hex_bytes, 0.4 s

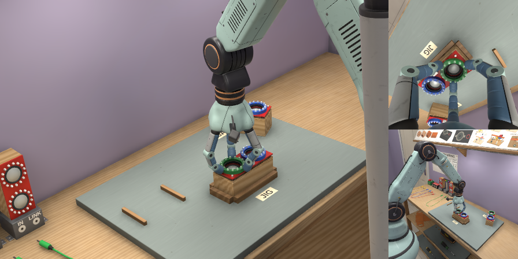R 28 677 1083, -1 100 1, -87 -2 49, 49, tips 0 -31 146, 29 17 146, -29 17 146. Base. Camera 1628, -4 48 88, 100 8 0

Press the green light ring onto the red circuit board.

7FF802843800800800C2D80080080080680480D7F07EF802800800800
